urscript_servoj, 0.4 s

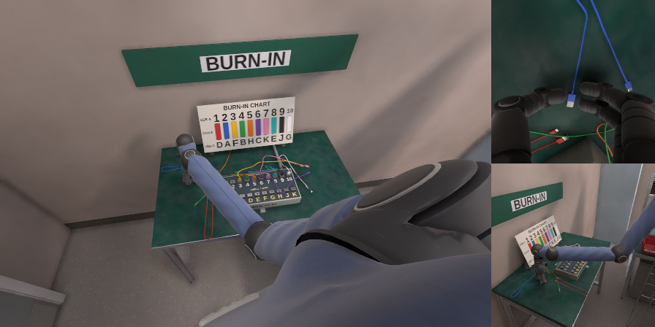R joints 21 2 -7 78 17 -99 55, 826 -232 12, 1 -2 -100, 40 -92 3, 20, tips 0 -22 159, 15 21 160, -15 21 160. Torso joints 942. Base. Head -35 50. Camera 120 -49 953, 52 -37 -77, -57 -82 0
servoj([0.3639, 0.0326, -0.1145, 1.3676, 0.2964, -1.7195, 0.9632])
rq_move(221)
set_thumb([0.000, -0.022, 0.159])
set_index([0.015, 0.021, 0.160])
set_middle([-0.015, 0.021, 0.160])
set_torso([0.942])
set_base([0.000, 0.000, 0.0000])
set_head([-0.6096, 0.8740])

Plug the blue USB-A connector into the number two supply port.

servoj([0.3616, 0.0295, -0.1108, 1.3551, 0.2961, -1.7043, 0.9606])
rq_move(222)
set_index([0.015, 0.020, 0.160])
set_base([0.000, 0.000, 0.0002])
set_head([-0.6075, 0.8730])
